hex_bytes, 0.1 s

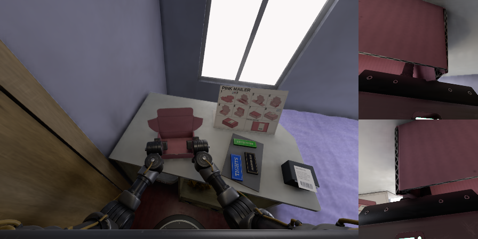R 94 753 468, -3 79 62, -100 0 -5, 9. L -127 752 456, -4 80 60, -100 0 -7, 18. Base. Head 0 49. Camera 781, 0 75 66, 100 0 0

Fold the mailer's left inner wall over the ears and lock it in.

800800800800800800EFC8068037FF800800800EC9800800800800800
